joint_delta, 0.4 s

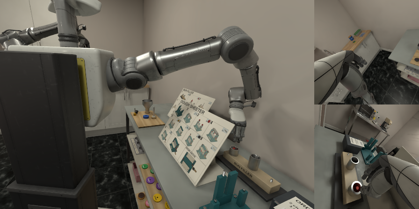R joints 40 114 -96 78 -64 84 -23, 162 -738 141, -4 2 -100, -96 26 4, 17, tips 15 31 134, 25 65 135, 7 65 135, -11 44 66. L joints 89 74 -46 120 85 -97 65, 592 247 522, 0 0 -100, -100 0 0, 104, tips 9 10 133, 25 -112 135, 7 -113 135, -11 -113 131. Torso joints 767. Base. Camera -494 -376 491, 96 6 -29, 7 -100 4

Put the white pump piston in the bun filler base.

R584595551557484618549516t499495500i500510500m500510500r500499505 L501499499499500500500500 B500500500
